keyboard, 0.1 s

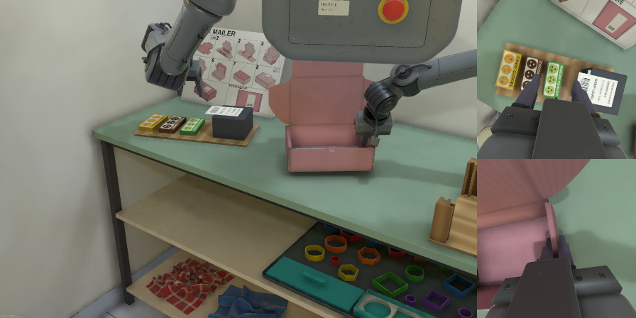R 367 620 1356, 2 86 51, 100 0 -2, 13. L -170 540 1622, 10 88 46, 98 0 -22, 64. Base. Camera 686, -1 44 90, 100 2 0

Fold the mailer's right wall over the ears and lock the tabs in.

R> f3 w1 k1 x12
